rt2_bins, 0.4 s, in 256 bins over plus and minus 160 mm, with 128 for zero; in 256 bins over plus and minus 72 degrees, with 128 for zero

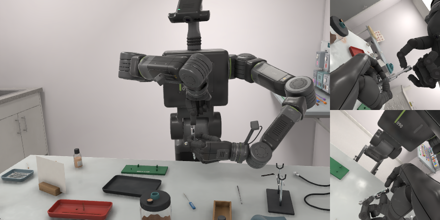R 441 -28 222, -9 2 -100, -99 9 10, 8, tips 17 31 107, 18 64 108, 6 44 74, -10 40 66, -21 39 59. L 437 -40 177, -65 -73 21, -75 67 2, 0, tips 19 -36 106, 19 -55 108, 7 -45 62, -11 -43 55, -23 -42 51. Base. Camera 1378 -72 502, -97 -5 -24, -4 100 -4

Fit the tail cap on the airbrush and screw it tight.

0 128 128 129 128 127 151 234 128 128 128 128 128 128 128 128 128 128 128 128 128 128 128 128 129 128 128 128 128 255 128 128 128 128 128 128 128 128 128 128 128 128 128 128 128 128 128 128
